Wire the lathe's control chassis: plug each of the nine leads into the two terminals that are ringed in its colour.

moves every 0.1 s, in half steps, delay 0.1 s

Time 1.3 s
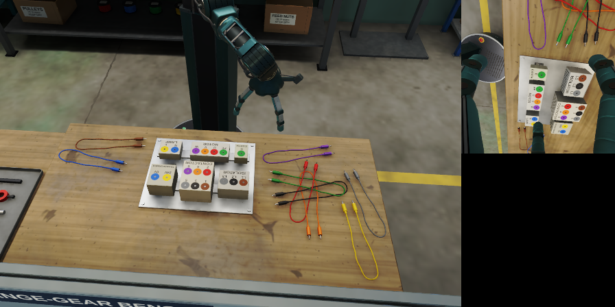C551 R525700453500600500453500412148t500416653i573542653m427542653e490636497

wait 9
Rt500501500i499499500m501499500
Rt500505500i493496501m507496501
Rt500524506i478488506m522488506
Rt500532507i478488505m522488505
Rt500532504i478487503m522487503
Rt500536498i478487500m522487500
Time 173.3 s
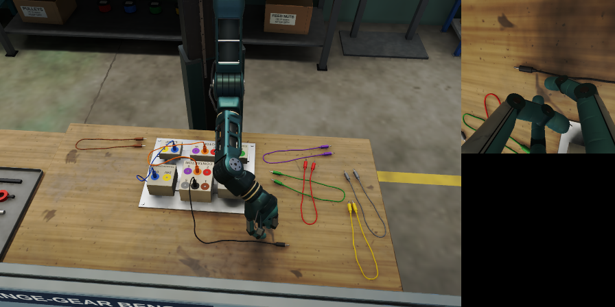C551 R526744374526595483420531551030t500530606i517510653m482510652e498679456

R548500505500490500500 B497500477
R548500505500490500500 B496500478
R546500505500490500500 B497500479
R545500507500490498500 B497500479
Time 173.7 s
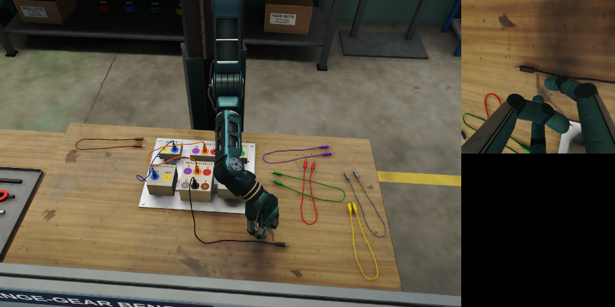C551 R527744374526595484419530551030t500530606i517510653m482510652e498678456

R544500505500492498500 B497500480
R542500505500492500500 B497500480
R540498505500492500500 B498500481
R540498505500492500500 B498500482
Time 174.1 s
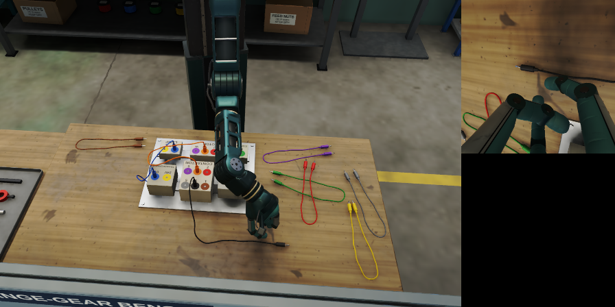C551 R527744374526595484419531550030t500530607i517510653m482510652e497677456

R538500503500492500500 B498500483
R538500503500492500500 B497500484
R536500506500494500500 B497500485
R532500506500494500500 B498500486
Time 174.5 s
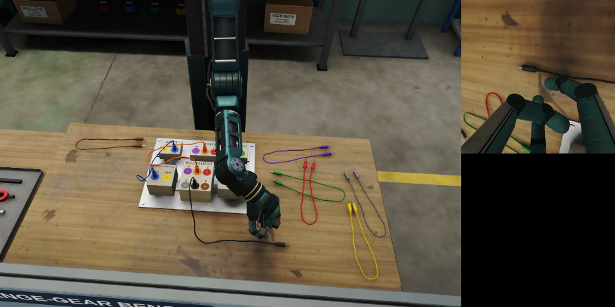C551 R528744374526595484419531550030t500530606i517510653m482510652e496677455

R530500506500494500500 B499500487
R528500504500494498500 B499500488
R528500502500494498500 B498500489
R526500502500494500500 B498500490
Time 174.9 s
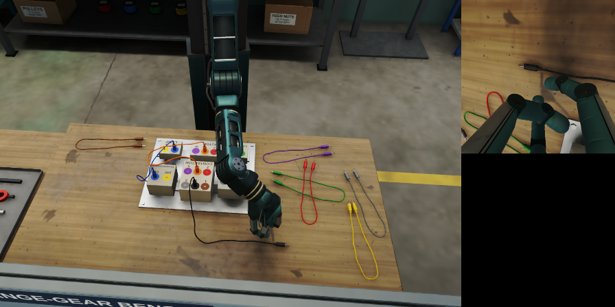C551 R529744374527595484419531550030t500530607i517510653m482510652e496676456

R522500504 B499500491
R520498505500496500500 B499500492
R518500503 B499500493
R516500501500496500500 B499500495
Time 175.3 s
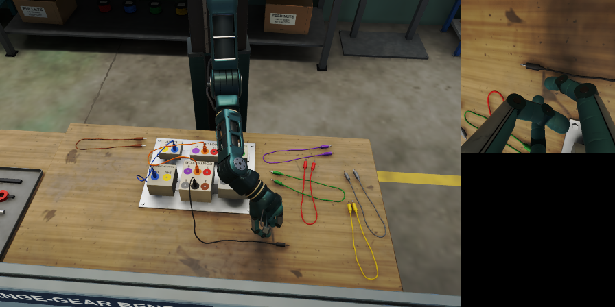C551 R530744375526595484418531549030t500530606i517510653m482510652e496676456

R514500501 B499500496
R512498501 B500500497
R510500503500498500500
R508500503 B500500499
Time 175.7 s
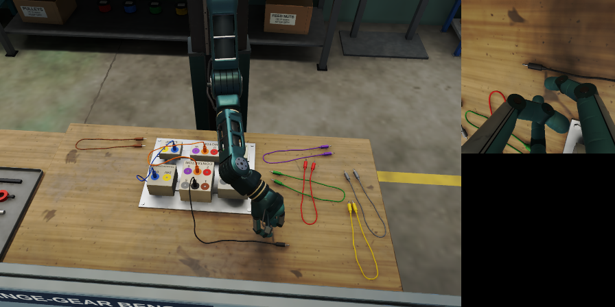C551 R531744375526595484418531549030t500530606i517510653m482510652e497676455

R506500502
R504500504 B502500499
R505500510500498500500 B504500497
R505500512 B505500496
